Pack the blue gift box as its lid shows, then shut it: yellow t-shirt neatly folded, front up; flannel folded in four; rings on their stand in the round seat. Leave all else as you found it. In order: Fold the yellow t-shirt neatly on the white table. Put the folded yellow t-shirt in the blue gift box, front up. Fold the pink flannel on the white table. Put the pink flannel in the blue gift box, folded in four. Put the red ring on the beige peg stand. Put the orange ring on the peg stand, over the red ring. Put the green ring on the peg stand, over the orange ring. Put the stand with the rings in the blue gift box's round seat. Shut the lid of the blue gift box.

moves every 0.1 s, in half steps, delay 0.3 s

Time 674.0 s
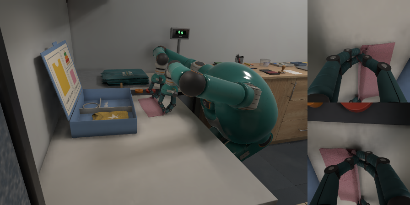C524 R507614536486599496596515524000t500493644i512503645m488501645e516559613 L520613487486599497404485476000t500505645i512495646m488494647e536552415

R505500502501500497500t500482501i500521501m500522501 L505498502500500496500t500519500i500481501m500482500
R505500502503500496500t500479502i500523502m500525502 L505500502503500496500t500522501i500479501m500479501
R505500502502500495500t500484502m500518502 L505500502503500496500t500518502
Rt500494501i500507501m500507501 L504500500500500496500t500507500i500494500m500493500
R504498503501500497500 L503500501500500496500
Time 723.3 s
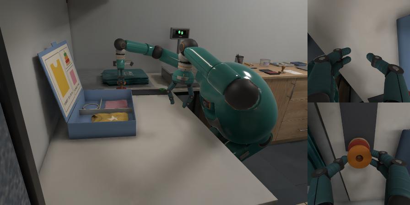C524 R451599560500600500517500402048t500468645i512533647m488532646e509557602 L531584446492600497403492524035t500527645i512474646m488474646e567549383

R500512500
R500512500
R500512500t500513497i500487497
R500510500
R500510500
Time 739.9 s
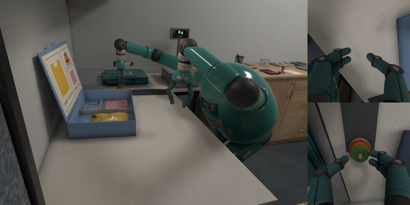C524 R451599561500600500517500402046t500468645i512531647m488531647e508563603 L531584446492600497403493524035t500527645i512474646m488474646e567548384

R516500564500510500500 L479500536500510500500 B501504523
R516500564500510500500 L480500538500510500500e473492526 B501504524
R518500563500510500500 L480500538500510500500 B501504524
R518500563502508499500 L480500538500510500500 B501504524
R515500562499508498500 L481500536500508500500 B501504523
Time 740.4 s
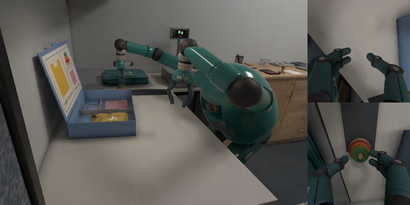C524 R451599561500600500517500401046t500468645i512531647m488531647e509561602 L531584446492600497403493524035t500527645i512474646m488474646e569548384

R514500560499510498500 L480500534501508502500 B502503522
R515500558500510500500 L481500533501508502500 B502503521
R513502554500508500500 L481500533500508500500 B501503521
R514500551500506500500 L485500531500508500500 B501503519
R514498547500506500500 L486500528500508500500 B501503518
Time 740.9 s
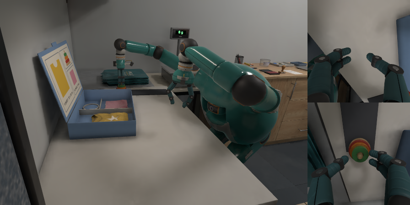C524 R451598560501600499517499402047t500468645i512531647m488531647e512557599 L531584446491600497403492523035t500527645i512474646m488474646e572547385

R511500542502508499500 L486500524500506500500 B501503516
R509500538502506499500 L486500521500506500500 B500503514
R509500534500504500500e519498515 L490500519500506500500 B500502512
R508500527500504500500 L492500518 B501502511
R505500522500504500500 L492500515500502500500 B501501509
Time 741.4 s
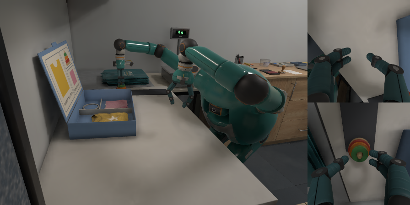C524 R451599560501600500518500402047t500468645i512531647m488531647e514553596 L531584446492600497403493524035t500527645i512474646m488474646e575546387

R502500517 L493500508500502500500 B500501506
R501500511 B500501504
R501500506 L499500503500502500500
hold
hold
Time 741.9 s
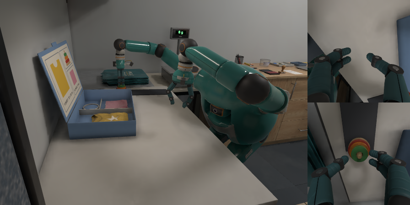C524 R451599560501600500518500402047t500468645i512531647m488531647e515553594 L531584446492600497403493523035t500527645i512474646m488474646e576546388

hold
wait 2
Rt500506500i500493500m500493500
Rt500512500i500488500m500488500
R501502502t500512500i500488500m500488500
Rt500502500i500498500m500498500
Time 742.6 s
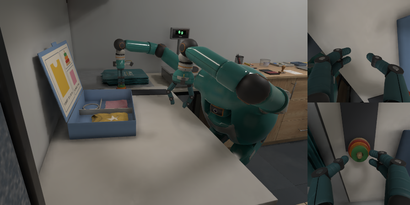C524 R451599560501600500518500402046t500468645i512531647m488531647e515553594 L531584446492600497403493524035t500527645i512474646m488474646e576546388

R501502502501502502500t500506499i500495499m500495499
Rt500501500i500499500m500499500
Rt500506498i500495499m500495499
Rt500501500i500498500m500498500
Rt500503499i500498499m500498499
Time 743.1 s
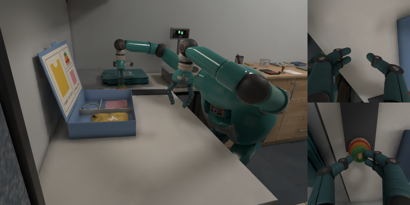C524 R451599560500600500517500402022t500481645i512519646m488519646e516553594 L531584446492600497403493523035t500527645i512474646m488474646e576546388

Rt500499501i500500501m500500501
Rt500502500i500498500m500498500
Rt500507498i500494499m500494499
R500502500t500499501i500501500m500500501
Ri500502501m500502501
R500502500i500503501
R500502500
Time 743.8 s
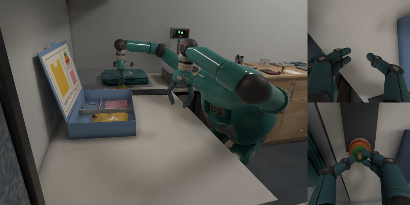C524 R451599560500600500517500402011t500486644i512514646m488514646e516553594 L531584446492600497403493523035t500527645i512474646m488474646e576546388

hold
R500502500
R500504500
hold
R500500500m500501500
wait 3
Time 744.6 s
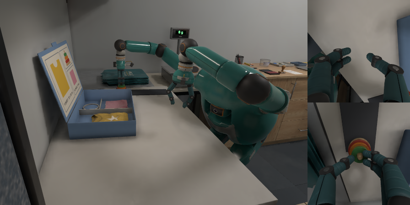C524 R451600560500600500517500402018t500482646i512517647m488517647e516553594 L531584446492600497403493523035t500527645i512474646m488474646e576546388

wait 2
Rt500505500i500495500m500495500
hold
R501500502t500506500i500495500m500495500
Rt500499500i500495500m500495500
Ri500499500m500495500
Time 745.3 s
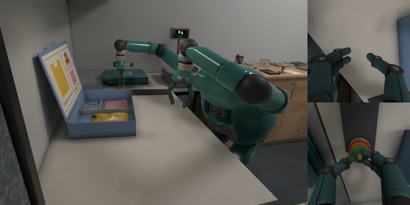C524 R451600560500600500517500402016t500483646i512516647m488517647e516553594 L531584446492600497403493523035t500527645i512474646m488474646e576546388

Rm500495500
R500502500m500494500
Rt500503499i500498499m500498499
Rt500507497i500495498m500496498
Rt500508497i500494498
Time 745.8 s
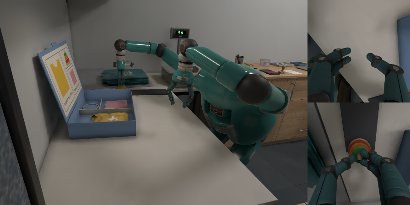C524 R451600560500600500517500402009t500484646i512512647m488509647e516553594 L531584446492600497403493523035t500527645i512474646m488474646e576546388

Ri500495498m500496498
Rt500506498i500495498
hold
hold
Ri500494498
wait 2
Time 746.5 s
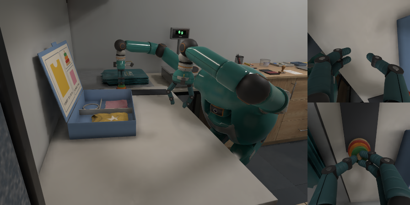C524 R451600560500600500517500402001t500489644i512509646m488505645e516553594 L531584446492600497403493523035t500527645i512474646m488474646e576546388

hold
R500498500
R500496500
R500496500t500504499i500497499m500499500
R499494498
R499492498t500502500
R500492500498500501500i500498500
R500490500t500501500i500497500m500499500
R500490500i500498500
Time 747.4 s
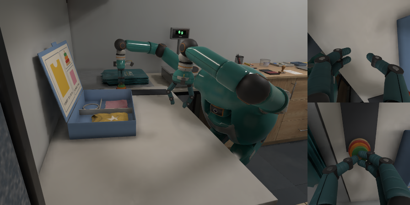C524 R451598560500600500517500402000t500492644i512507645m488504645e516553594 L531584446492600497403493523035t500527645i512474646m488474646e576546388

R500494500t500502499i500498499m500498499
R500496500t500504499i500497499m500497499
Rt500505498i500497499m500496499
Rt500505498i500496499m500495499
Rt500505497i500496498m500495498
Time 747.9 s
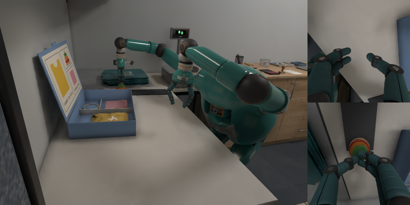C524 R451596560500600499517500402000t500492644i512504645m488503645e516552594 L531584446492600497403493523035t500527645i512474646m488474646e576546388

Rt500498500i500503500m500502500
Rt500478503i500523503m500522503
Rt500465504i500538503m500537503
Rt500461501i500540501m500540501
Ri500528499m500529498
Rm500516498
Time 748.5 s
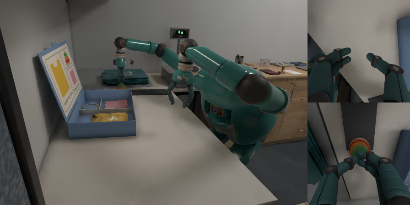C524 R451596560500600500517500402003t500488644i512509646m488507646e516552594 L531584446492600497403493523035t500527645i512474646m488474646e576546388

hold
hold
hold
hold
hold
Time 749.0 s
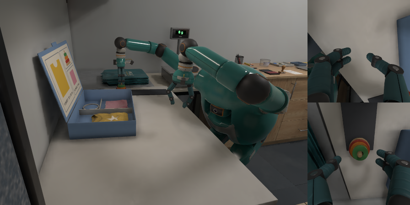C524 R451596560500600500517500402082t500450645i512549647m488549647e516552594 L531584446492600497403493523035t500527645i512474646m488474646e576546388

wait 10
R500504500
R500510500
R500516500
R500520500
R499522498
R499524498
R499524498
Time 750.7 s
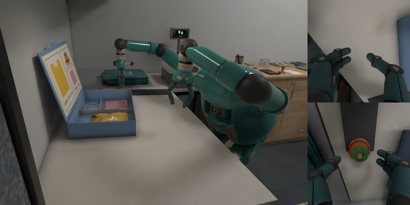C524 R451599560500600500517500402083t500449645i512550647m488549647e516552594 L531584446492600497403493523035t500527645i512474646m488474646e576546388

R500522500
R500522500
R500522500
R502516499
R502512499
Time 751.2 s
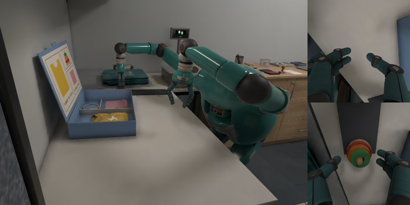C524 R451606560500600500517500402083t500449645i512550647m488549647e516552595 L531584446492600497403493523035t500527645i512474646m488474646e576546388

R500506500
hold
hold
hold
R500502500502500499500
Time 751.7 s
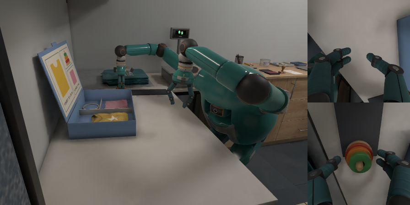C524 R451608560500600500517500402083t500449645i512550647m488549647e517552595 L531584446492600497403493523035t500527645i512474646m488474646e576546388

R499504498
R499506498
R500508500
R500512500
R500512500
R500512500499500498500
